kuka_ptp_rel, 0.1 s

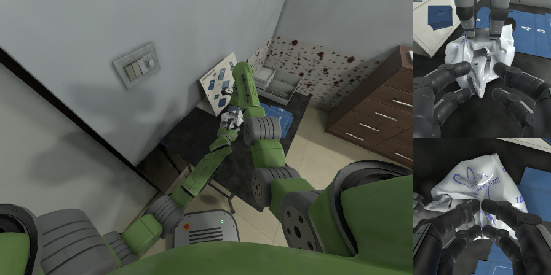R joints 4 36 48 17 43 -124 67, 658 -238 823, 0 0 -100, 89 -46 0, 0, tips 18 -8 149, 18 6 147, -18 7 148, -18 -8 149. L joints -45 -10 52 57 -14 -47 132, 574 -198 803, 79 -39 -46, -44 -90 1, 25, tips 18 20 146, 18 -21 147, -18 -21 146, -18 21 146. Torso joints 591. Base. Head -7 56. Camera 104 -9 1425, 55 -7 -83, -12 -99 0

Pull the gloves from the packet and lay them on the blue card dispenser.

L: PTP_REL {A1 0.02, A2 1.56, A3 -1.09, A4 -1.07, A5 -1.18, A6 0.60, A7 1.08}
L: GRIP(20.3)
L: SET_thumb({thumb_x 0.0, thumb_y 3.1, thumb_z 1.0})
L: SET_index({index_x 0.0, index_y -7.1, index_z 2.0})
L: SET_middle({middle_x 0.0, middle_y -5.9, middle_z 2.0})
L: SET_ring({ring_x 0.0, ring_y 5.9, ring_z 2.0})
